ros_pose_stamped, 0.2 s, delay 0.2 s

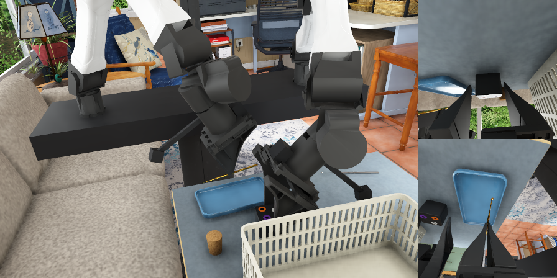R 370 -14 810, -3 48 -88, -100 -8 -2, 3. L 489 38 776, -9 -68 -73, 99 -12 -1, 60. Camera 907 -135 1163, -88 14 -46, 20 98 -8
right_pose: {position: {x: 0.3704, y: -0.0143, z: 0.8099}, orientation: {x: -0.714, y: 0.654, z: 0.177, w: 0.173}}
right_gripper: {position: 0.0026}
left_pose: {position: {x: 0.4892, y: 0.0377, z: 0.7762}, orientation: {x: 0.696, y: 0.616, z: -0.279, w: 0.242}}
left_gripper: {position: 0.0599}

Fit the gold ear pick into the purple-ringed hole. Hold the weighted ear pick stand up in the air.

right_pose: {position: {x: 0.3704, y: -0.0142, z: 0.8096}, orientation: {x: -0.715, y: 0.654, z: 0.177, w: 0.174}}
right_gripper: {position: 0.0000}
left_pose: {position: {x: 0.4910, y: 0.0405, z: 0.7771}, orientation: {x: 0.682, y: 0.604, z: -0.313, w: 0.269}}
